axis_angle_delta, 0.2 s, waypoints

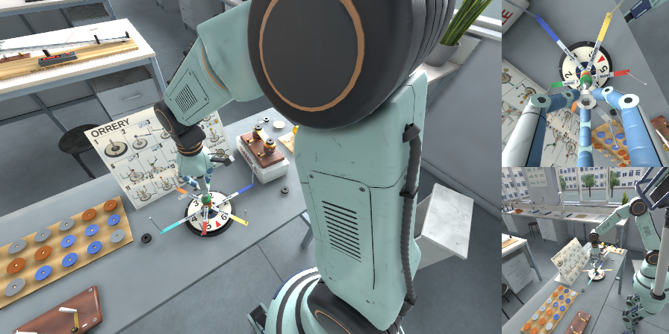R 404 95 1026, -1 1 -100, -34 94 1, 23, tips 0 -18 146, 17 10 146, -18 11 146. Base. Camera 35 168 1540, 52 -35 -78, -55 -84 0

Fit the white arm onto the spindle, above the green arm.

position: 0.0 0.0 -1.4; rotation: 0.80 0.16 0.58 0.9; gripper: 0.9; thumb: 0.0 1.6 -0.8; index: -2.5 -1.2 -1.5; middle: 2.6 -1.2 -1.5
